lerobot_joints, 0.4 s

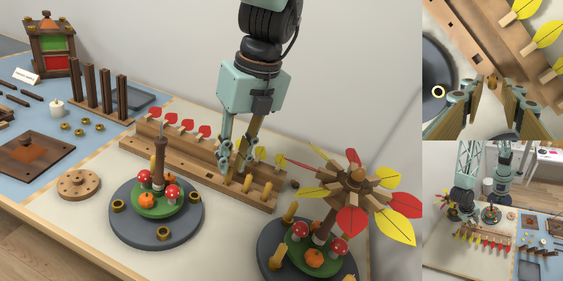R joints 9 38 98 0 45 -54, 815 -121 91, 0 0 -100, 71 -71 0, 32. Torso joints 18. Camera 303 -232 512, 77 26 -58, 42 -90 15
{"j1.pos": 8.8, "j2.pos": 37.8, "j3.pos": 97.6, "j4.pos": 0.0, "j5.pos": 44.7, "j6.pos": -53.8, "grip.pos": 18, "t1.pos": 17.9}

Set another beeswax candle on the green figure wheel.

{"j1.pos": 8.8, "j2.pos": 38.7, "j3.pos": 98.4, "j4.pos": 0.0, "j5.pos": 43.0, "j6.pos": -53.8, "grip.pos": 5, "t1.pos": 17.9}
